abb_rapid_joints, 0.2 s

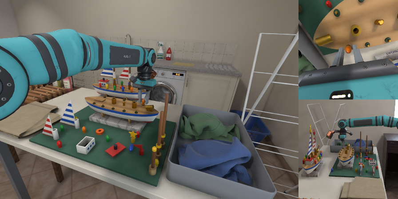R joints 4 25 71 0 84 -4, 904 -63 137, 0 0 -100, 0 100 0, 28. Base. Camera 276 -338 443, 86 33 -40, 38 -92 5
MoveAbsJ [4.3,24.9,71.3,-0.2,83.5,-4.1], vmax, fine, tool0;
g_MoveTo 28.0;
Set_base [0.0,0.0,0.0];

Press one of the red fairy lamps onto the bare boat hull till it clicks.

MoveAbsJ [4.3,24.9,70.1,-0.2,84.7,-4.1], vmax, fine, tool0;
